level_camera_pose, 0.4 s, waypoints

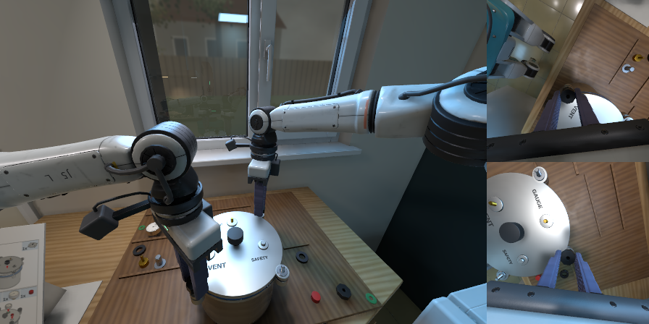R 50 324 391, -1 100 1, 28 -1 96, 31. L -91 326 186, 0 100 0, -73 0 68, 32. Base. Camera 514, 0 41 91, 100 0 0
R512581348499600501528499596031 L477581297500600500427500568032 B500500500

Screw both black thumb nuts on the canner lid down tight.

R512581348499600501528499596000 L477581297500600500457500590023
